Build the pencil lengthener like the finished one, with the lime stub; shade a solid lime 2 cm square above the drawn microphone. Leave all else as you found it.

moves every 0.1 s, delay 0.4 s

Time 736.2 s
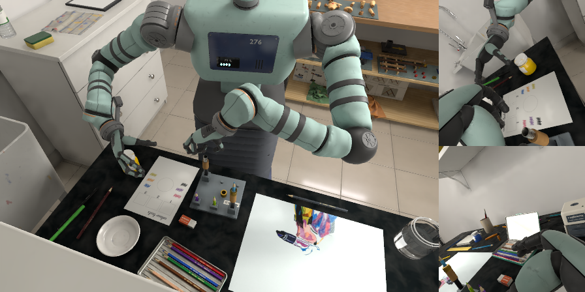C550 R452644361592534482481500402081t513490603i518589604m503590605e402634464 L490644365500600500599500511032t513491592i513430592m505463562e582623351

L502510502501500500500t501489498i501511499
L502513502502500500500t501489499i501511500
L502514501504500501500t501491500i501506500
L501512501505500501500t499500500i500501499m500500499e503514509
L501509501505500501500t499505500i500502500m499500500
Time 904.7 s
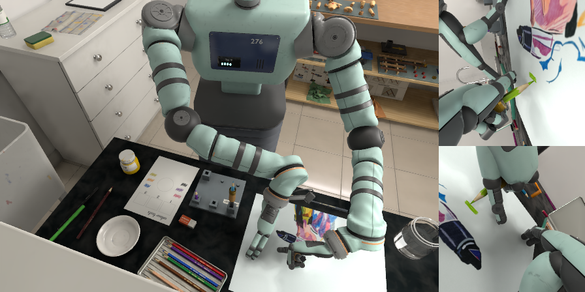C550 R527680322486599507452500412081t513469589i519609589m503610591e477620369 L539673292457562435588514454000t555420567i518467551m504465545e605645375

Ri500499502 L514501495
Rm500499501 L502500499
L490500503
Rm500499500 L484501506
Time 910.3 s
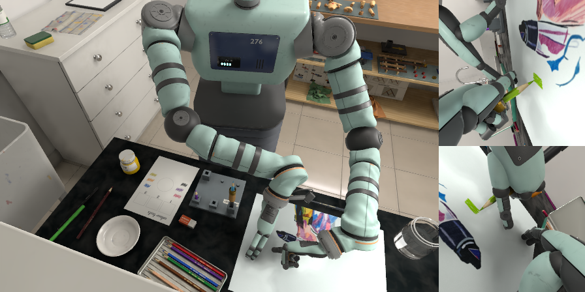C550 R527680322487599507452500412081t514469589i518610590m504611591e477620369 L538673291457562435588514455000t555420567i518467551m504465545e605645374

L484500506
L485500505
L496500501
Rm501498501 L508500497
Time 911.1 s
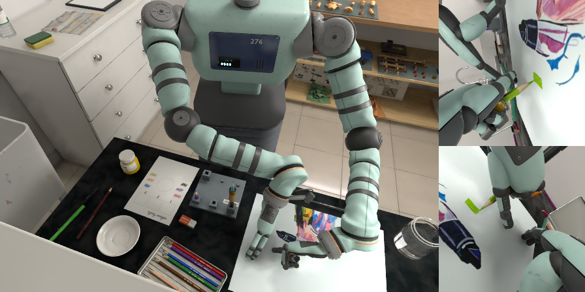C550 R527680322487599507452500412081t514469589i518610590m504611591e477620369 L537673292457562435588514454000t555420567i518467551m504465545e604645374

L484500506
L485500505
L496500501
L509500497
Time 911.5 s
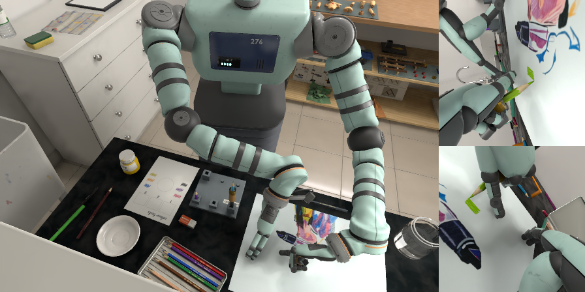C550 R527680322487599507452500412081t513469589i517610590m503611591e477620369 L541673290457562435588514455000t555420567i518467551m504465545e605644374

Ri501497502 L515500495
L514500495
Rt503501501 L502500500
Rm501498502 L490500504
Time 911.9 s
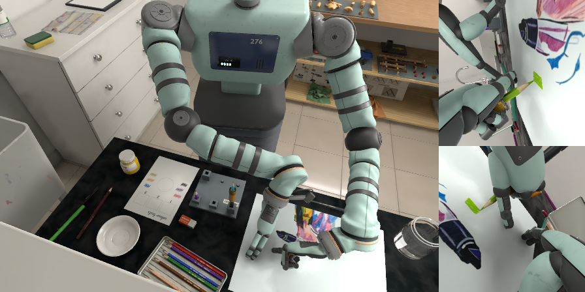C550 R527680322487599507452500412081t513469589i518610590m504611591e477621369 L537673291457562435588514454000t555420567i518467551m504465545e604645374

L484500506
L484500505
L496500501
L509500497
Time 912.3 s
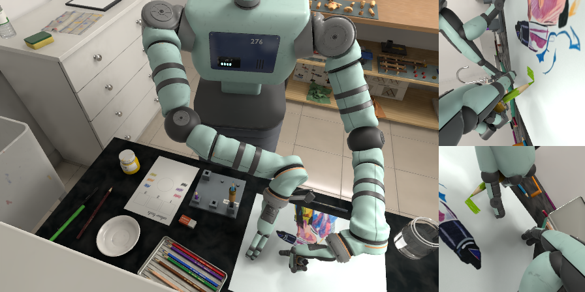C550 R527680322487599507452500412081t513469589i518610590m504611591e477621369 L540673291457562435588514455000t555420567i518467551m504465545e604645374

Rm500498502 L515500495
L514500495
L502500499
L490500503
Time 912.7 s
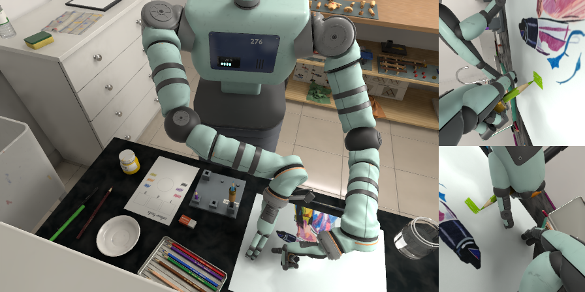C550 R527680322487599507452500412081t514469589i518610590m504611591e477621369 L537673291457562435588514454000t555420567i518467551m504465545e603645374

L484500506
L485500506
L496500501
Rm500498501 L508500497
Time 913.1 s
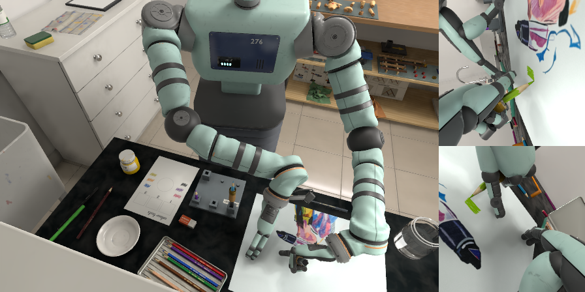C550 R527680322486599507452500412081t513469589i518610590m504611591e477621369 L540673290457562435588514454000t555420567i518467551m504465545e605644374

L515500495
L514500495
L502500499
L490500503
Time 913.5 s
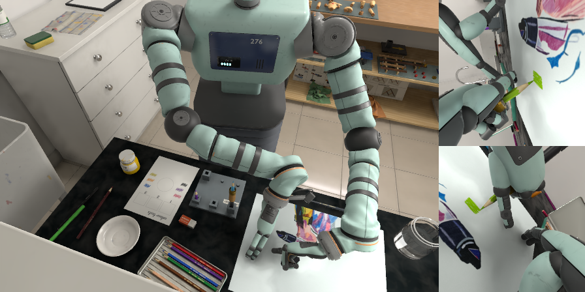C550 R527680322486599507452500412081t514469589i518610590m504611591e477621369 L537673291457562435588514454000t555420567i518467551m504465545e603645374

L484500506
L485500506
Rm500498502 L497500501
L509500497
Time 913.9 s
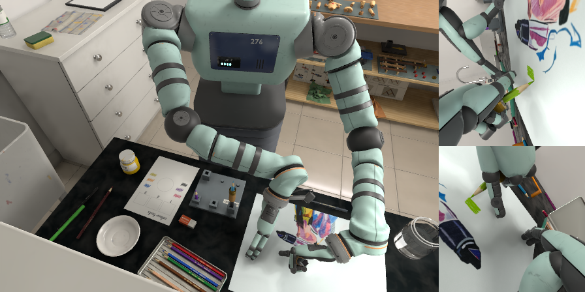C550 R527680321487599507452500412081t513469589i518610590m504611591e477621369 L540673290457562435588514454000t555420567i518467551m504465545e604645374

L514500495
L514500495
L503500499
L490500503
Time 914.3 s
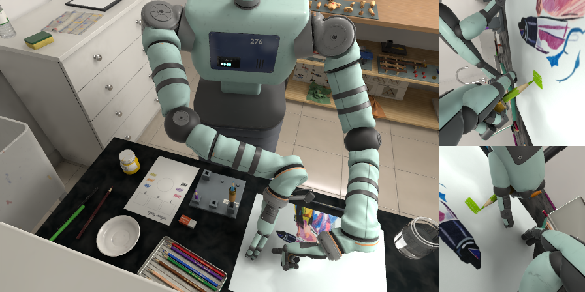C550 R527680322487599507452500412081t514469589i518610590m504611591e477621369 L537673291457562435588514454000t555420567i518467551m504465545e603645374

L483500506
L485500505
L497500501
L509500497
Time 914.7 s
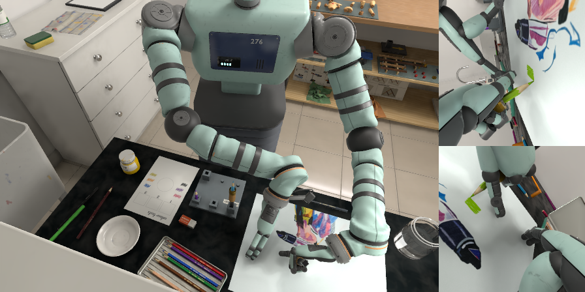C550 R527680321486599507452500412081t513469589i518610590m503611591e477621369 L540673290457562435588514454000t555420567i518467551m504465545e604645374

L514500495
L513500496
L502500499
L492500503e499500499
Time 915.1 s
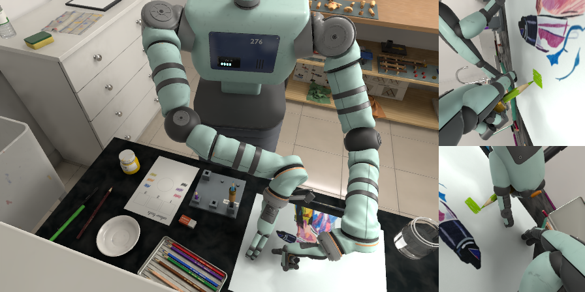C550 R527680322486599507452500412081t514469589i518610590m504611591e477621369 L537673291457562435588514454000t555420567i518467551m504465545e603645374

Rt503502502 L491500503
hold
L498500501
hold
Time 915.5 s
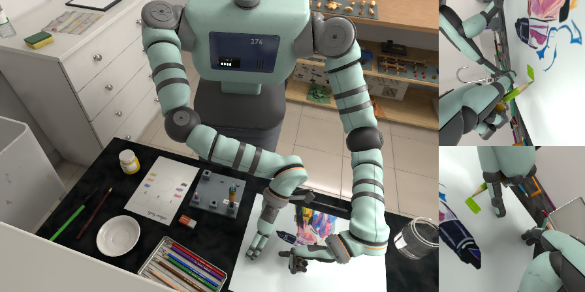C550 R527680322486599507452500412081t514469589i518610590m504611591e477621369 L540673290456562435588514454000t555420567i518467551m504465545e604645373

hold
L492500503
L488500504
L496500501
L508500497
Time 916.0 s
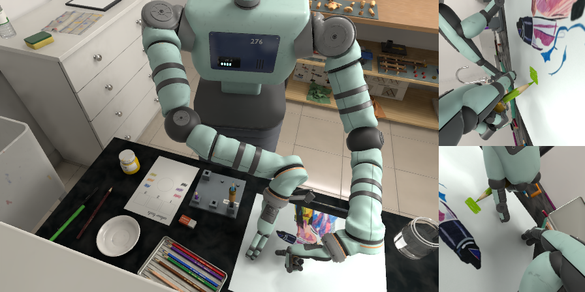C550 R527680322486599507452500412081t514469589i518610590m504611591e477621369 L539673290457562435588514454000t555420567i518467551m504465545e604644373

Rm499498502 L515500495
L514500496
L502500499
L490500503
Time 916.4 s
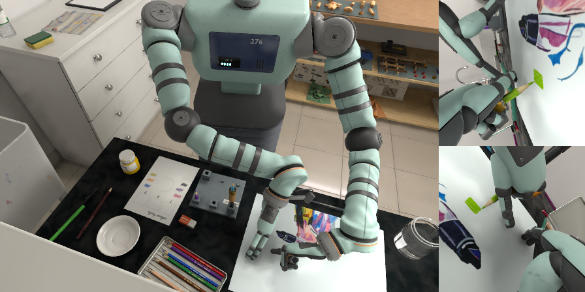C550 R527680322487599507452500412081t514469589i518610590m504611591e477621369 L536673291457562435588514454000t555420567i518467551m504465545e603645373

Ri501498502 L484499506
Rm500498501 L485500505
L496500501
L509500497
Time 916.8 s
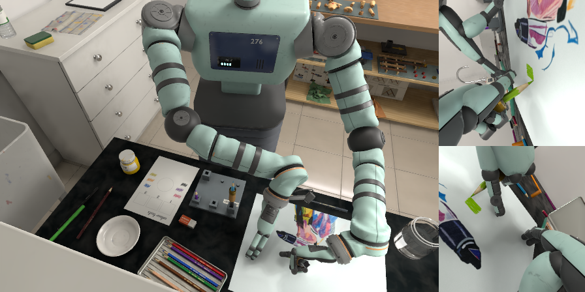C550 R527680321486599507452500412081t513469589i518610590m503611591e477620369 L541673289456562435588514454000t555420567i518467551m504465545e604644373

L515500495
L513499495
L502500499
L490500503
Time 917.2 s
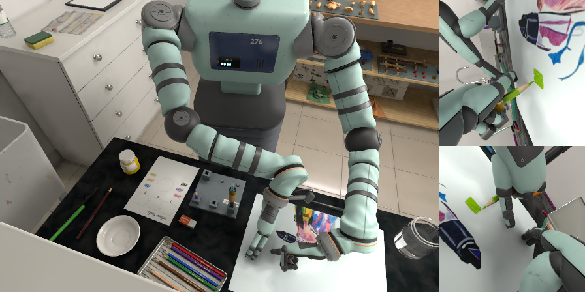C550 R527680322487599507452500412081t514469589i518610590m503611591e477620369 L537673291457562435588514454000t555420567i518467551m504465545e604645373

L484500506
L485500505
L497499501
Ri501497501 L509500497
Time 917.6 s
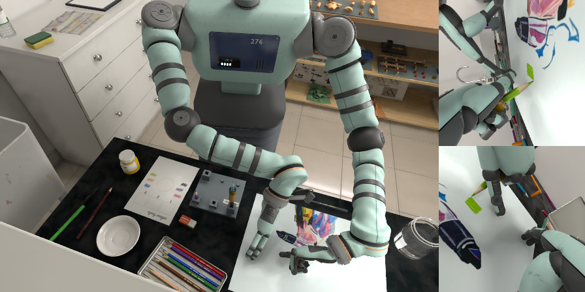C550 R527680321487599507452500412081t513469589i518610590m503611591e477620369 L541673289457562435588514454000t555420567i518467551m504465545e604644373

L514500495
L513499495
L502499499
Ri501498502 L490500503
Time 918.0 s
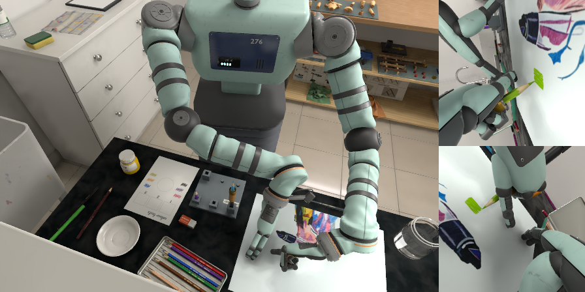C550 R527680322487599507452500412081t514469589i518610590m503611591e477621369 L536673291457562435588514454000t555420567i518467551m504465545e603645373

L484500506
L485499505
L496499501
Ri501498502m500497502 L508500497
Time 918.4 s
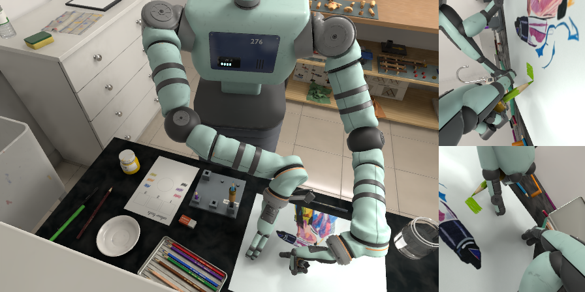C550 R527681321487599508452500412081t513469589i518610589m503611590e477621369 L541673289457562435588514454000t555420567i518467551m504465545e604644373

L515500495
L514499495
Ri501498502 L502500499
L490500503
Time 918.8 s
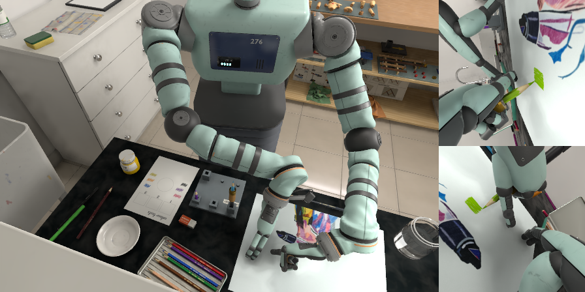C550 R527680322487599507452500412081t514469589i518610589m503611590e477621369 L536673290457562435588514454000t555420567i518467551m504465545e603645373

L484499505
L485499505
L496500501
L508500497
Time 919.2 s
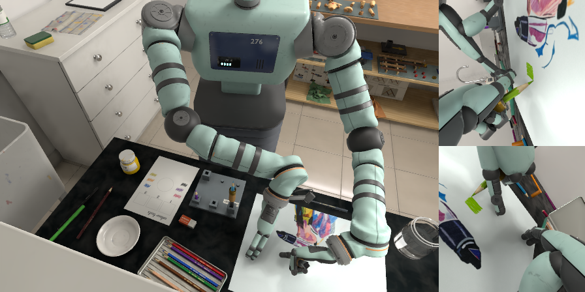C550 R527680321487599507452500412081t514469589i518610590m503611591e477620369 L541673289457562435588514455000t555420567i518467551m504465545e604644373

Rm500498502 L514499495
L514499495
L503500499
L490500503
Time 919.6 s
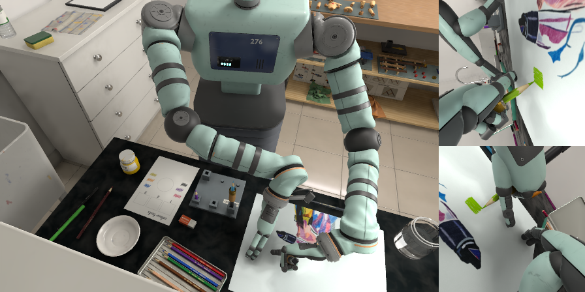C550 R527680322487599507452500412081t514469589i518610590m503611591e477621369 L536673290457562435588514454000t555420567i518467551m504465545e603645373

L483499506
L484499505
L496500501
Rm500497502 L508500497
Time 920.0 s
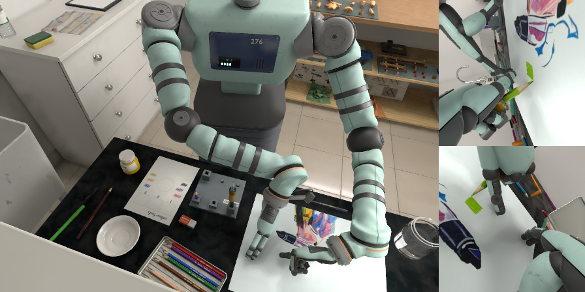C550 R527680322487599507452500412081t514469589i518610590m503611591e477620369 L541673289457562435588514454000t555420567i518467551m504465545e604644373

L515499495
L514499495
L502500499
L489500503
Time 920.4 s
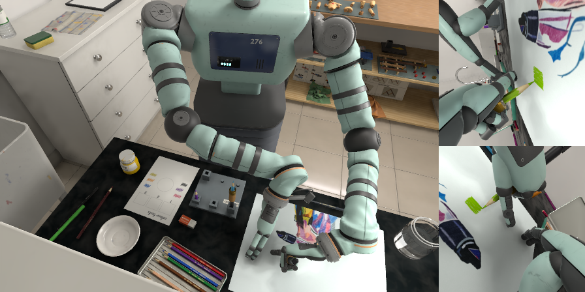C550 R527680322487599507452500412081t514469589i518610590m503611591e477620369 L536673290457562435588514454000t555420567i518467551m504465545e602645373

L484499505e497502500
L485499505e498501500
L496500501
L508500497
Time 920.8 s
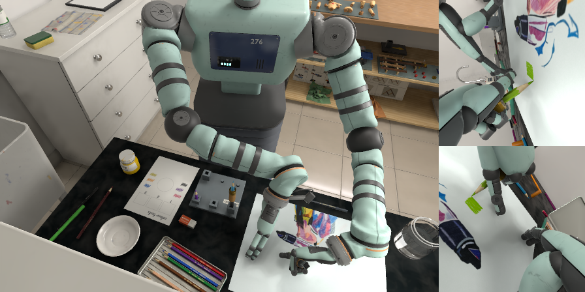C550 R527680321486599507452500412081t514469589i518610590m503611591e477620369 L541673289457562435588514454000t555420567i518467551m504465545e603644373

L514499495
L513499495
L502499499
L490500503
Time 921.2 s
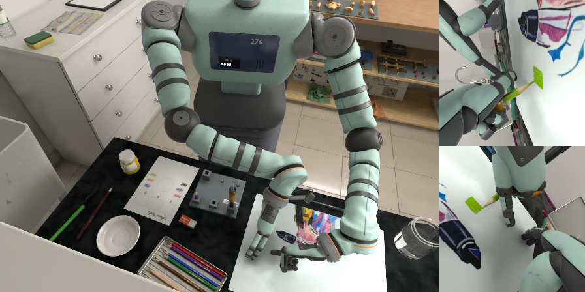C550 R527680322487599507452500412081t514469589i518610590m503611591e477621369 L536673290457562435588514455000t555420567i518467551m504465545e603644373

Ri501498501 L484500505
Rt503503502 L485499505
L496500501
L508500497
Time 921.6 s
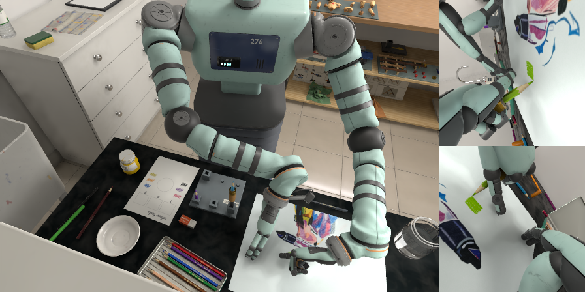C550 R527680321486599507452500412081t514469589i518610590m503611591e477621369 L540673288457562435588514454000t555420567i518467551m504465545e604644372

L515499495
L514499495
L502500499
L490500503
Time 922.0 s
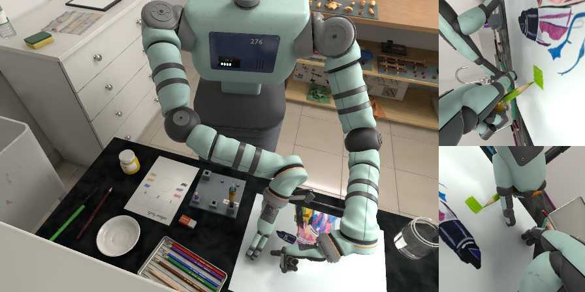C550 R527680322486599507452500412081t514469588i518610589m504611591e477621369 L536673290457562435588514455000t555420567i518467551m504465545e603644373

L484499506
L485499506
Rt503503503 L496500501
L508500497
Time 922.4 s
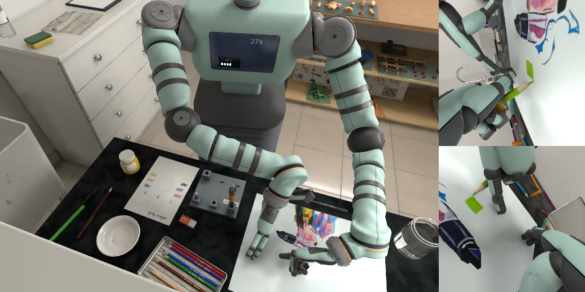C550 R527681321486599507452500412081t514469588i518610589m503611591e477621369 L540673288456562435588514454000t555420567i518467551m504465545e603644372

L515499495
Ri500498502 L514499495
L502499499
L491500502
